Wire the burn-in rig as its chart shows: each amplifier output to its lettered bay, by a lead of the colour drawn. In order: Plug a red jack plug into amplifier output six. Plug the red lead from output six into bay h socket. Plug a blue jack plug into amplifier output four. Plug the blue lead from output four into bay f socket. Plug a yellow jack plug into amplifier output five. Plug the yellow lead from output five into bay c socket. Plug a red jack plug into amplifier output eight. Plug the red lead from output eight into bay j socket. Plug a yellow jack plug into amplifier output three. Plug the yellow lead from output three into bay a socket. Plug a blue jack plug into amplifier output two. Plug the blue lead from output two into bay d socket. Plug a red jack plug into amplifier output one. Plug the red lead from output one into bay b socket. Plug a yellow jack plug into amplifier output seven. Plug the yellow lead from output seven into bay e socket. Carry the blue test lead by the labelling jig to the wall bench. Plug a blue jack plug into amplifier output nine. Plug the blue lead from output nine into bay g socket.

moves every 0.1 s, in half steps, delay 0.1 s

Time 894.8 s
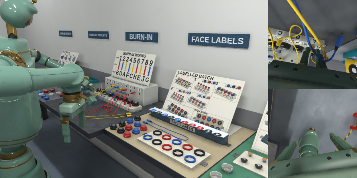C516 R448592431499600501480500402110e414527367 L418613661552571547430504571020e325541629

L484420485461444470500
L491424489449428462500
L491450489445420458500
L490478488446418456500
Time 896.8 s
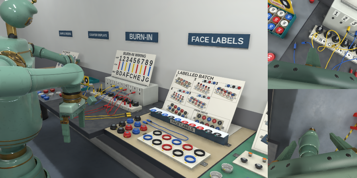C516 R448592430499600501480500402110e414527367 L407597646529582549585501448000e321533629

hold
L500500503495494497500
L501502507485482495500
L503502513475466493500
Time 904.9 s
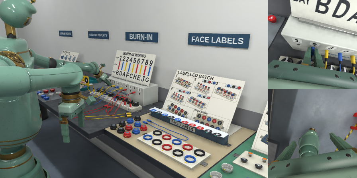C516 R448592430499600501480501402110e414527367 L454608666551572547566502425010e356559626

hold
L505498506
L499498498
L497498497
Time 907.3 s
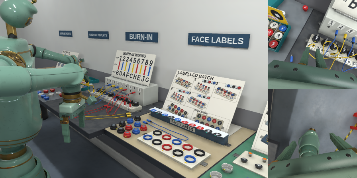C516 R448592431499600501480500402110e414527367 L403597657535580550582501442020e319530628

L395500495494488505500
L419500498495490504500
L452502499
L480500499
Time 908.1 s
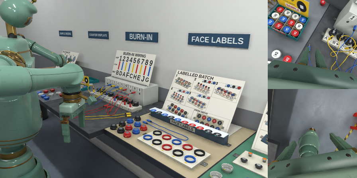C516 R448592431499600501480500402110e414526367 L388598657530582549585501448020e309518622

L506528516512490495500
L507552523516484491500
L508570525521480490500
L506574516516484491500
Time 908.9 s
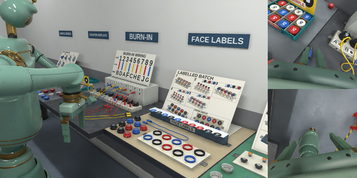C516 R448592430499600501480500402110e414526367 L390620663527570566592501461020e320535628

hold
hold
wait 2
L499514498502500499500
L497530500502502499500
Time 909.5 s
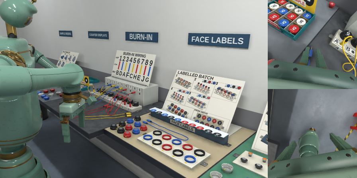C516 R448592430499600501480501402110e414526367 L390621662527570566592501460020e320536628

L497530500
L497524500500502500500
L497518500
L500510500500500500479
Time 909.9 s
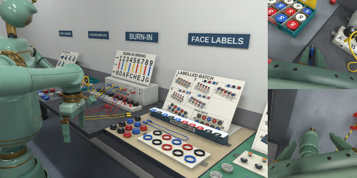C516 R448592431499600501480500402110e414526367 L390626662528570565591501459020e322539628

hold
hold
L500502500
L500500500
L500484500
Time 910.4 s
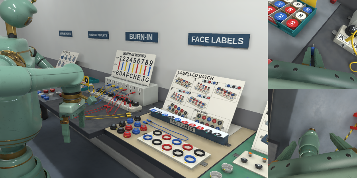C516 R448592430499600501480501402110e414526367 L390627662528570566591501459010e322539628

L500460500
L500426500501506504500
L500400500505514512500
L505390496512534526500
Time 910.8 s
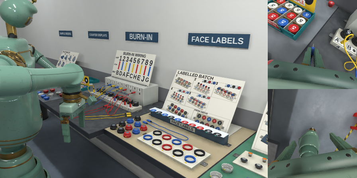C516 R448592430499600501480500402110e414526367 L390612662529570565589506455010e317530627

L515394493520554541500
L535414483525570553500
L555442471530580559500
L566472464534582561500
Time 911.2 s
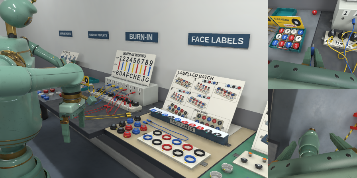C516 R448592430499600501480500402110e414526367 L396595659533571562555539426010e314523625

L574492460537584561500
L577498460538584559500
L575500459538584557500
L575500459540586555500
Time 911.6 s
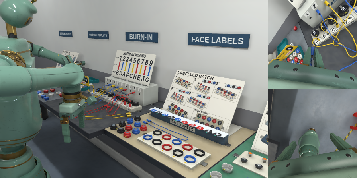C516 R448592431499600501480500402110e414526367 L412593650539571558479568430010e323536629

L577498457543586556500
L577496457544584554500e562554504
L575498459546584553500
L575498459549586550500
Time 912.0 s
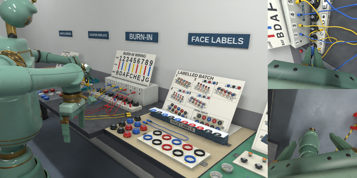C516 R448592430499600501480500402110e414526367 L432593640545572553417555496010e337548630

L572500458549584547500
L562508465548580546500
L547522472545574543500
L528548484535558531500
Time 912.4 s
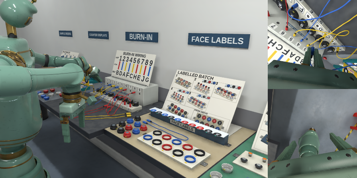C516 R448592430499600501480500402110e414526367 L445594633550571550419519555010e350555629

L512572492524540519500
L500582497513520509500
L497578500
L501556502
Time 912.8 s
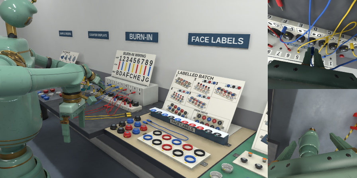C516 R448592431499600501480500402110e414526367 L447610631553570548434498575010e351561627

L505530503
L508512503
L510502505
L507498505
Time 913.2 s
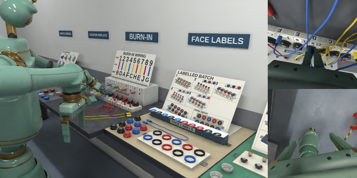C516 R448592430499600501480500402110e414526367 L449616632553570548434498575010e353563626

hold
hold
hold
L499504498
L499506498
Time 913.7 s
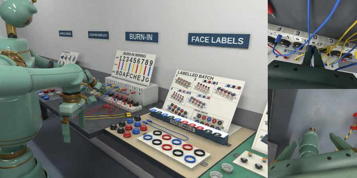C516 R448592430499600501480500402110e414526367 L450616633553570548434498575010e353563625

L499508498
L500510500
L500510500
L500508500
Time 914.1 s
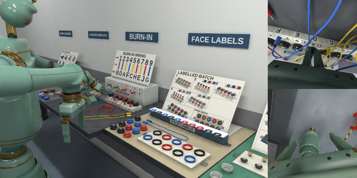C516 R448592430499600501480501402110e414526367 L450618632553570548434498575010e353564625

L500508500
hold
hold
hold
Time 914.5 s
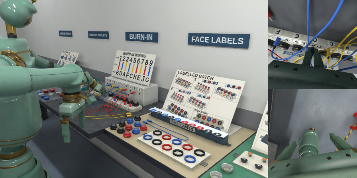C516 R448592430499600501480500402110e414526367 L450619632553570548434498575010e353564625

L500510500
L500520500
L500526500
L500532500
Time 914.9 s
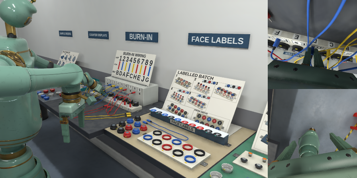C516 R448592430499600501480501402110e414526367 L450620632554569549434498575010e353565624

L500526500
L499524498495502504500
hold
hold
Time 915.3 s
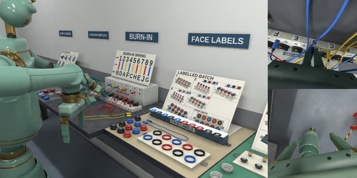C516 R448592430499600501480501402110e414526367 L450620632554568549434499575010e353565624

L499510498
L499500498
L499496498
hold
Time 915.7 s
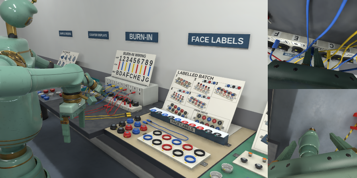C516 R448592431499600501480500402110e414527367 L450620632553570547434499575010e353564625

hold
hold
L499496498500500500510
hold
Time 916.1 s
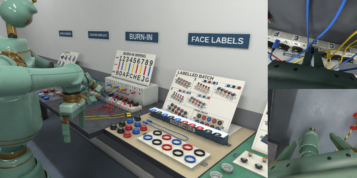C516 R448592431499600501480500402110e414526367 L450620632553570547434499575021e353564625

hold
hold
L497498500
L489486491500498500500
L479470481496494498500
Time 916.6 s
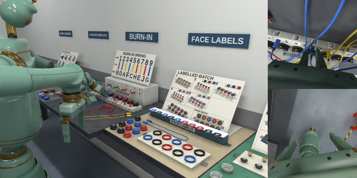C516 R448592431499600501480500402110e414526367 L449619632553570548434499575020e352564625

L475448480485482489500
L477430480475466480479
L487422479458448470500e495478510
L497424479448432461500
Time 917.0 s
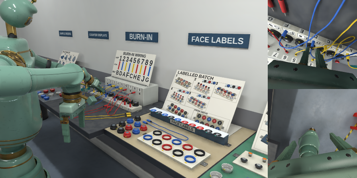C516 R448592430499600501480500402110e414527367 L444607627552571547422517560000e349559627

L502450469441422456500
L504480459441418456500
L506494455441416456500
L505496454442416458500
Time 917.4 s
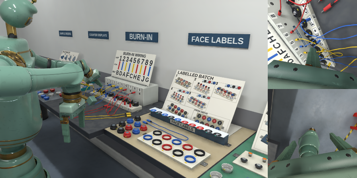C516 R448592430499600501480500402110e414527367 L445598620549574545419558492000e354564625

L503500452442416458500
L503500452445416458500
L503500452445414458500
L506498452445412458500
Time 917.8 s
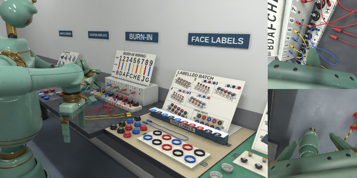C516 R448592430499600501480500402110e414527367 L446598609546578543468560426000e360573619

L506500452446412459500
L505500454449414459500
L503500455453418464500
L503500461460428469500
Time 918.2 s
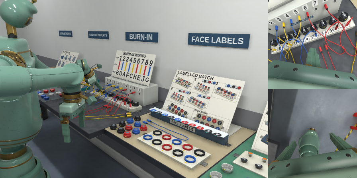C516 R448592430499600501480500402110e414527367 L447598597543581541547519414000e368584608

L502500472473452478500
L501500483485474489500
L499500493493488495500
L499500498499496498500
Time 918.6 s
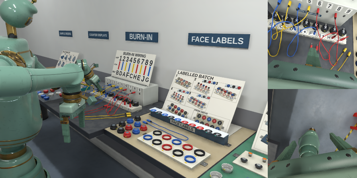C516 R448592430499600501480500402110e414527367 L448598593541582540568501427000e370588603

L500498500
hold
L501502502500500500520
L507512508503500497500
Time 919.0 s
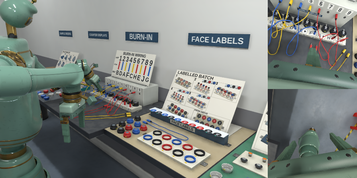C516 R448592430499600501480500402110e414527367 L448598593541582540569501427000e371588603

L515526514508502491500
L524550522512502487500
L526568527515502484500e467494523
L519574518512504487500e470496518
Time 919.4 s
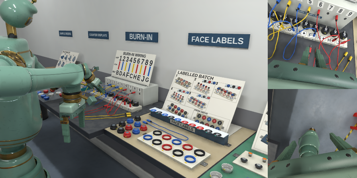C516 R448592430499600501480500402110e414527367 L452606597547576546568502427020e366587606

L508568509508504491500e476502505
L501548502e484504500
L499526498
L498512501
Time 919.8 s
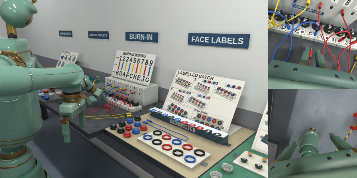C516 R448592430499600501480500402110e414527367 L454619599552570549567502426020e362588606

hold
hold
hold
L500514500
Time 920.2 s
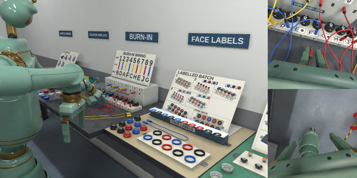C516 R448592430499600501480500402110e414527367 L454620599552570549567502426020e362588606

L500530500
L497532500500498500500
L497526500
L499516498
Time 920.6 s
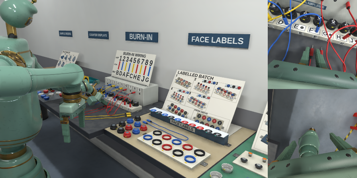C516 R448592430499600501480500402110e414527367 L454626599552570549568502426020e361589605

L500508500500500500480
L500504500
hold
hold
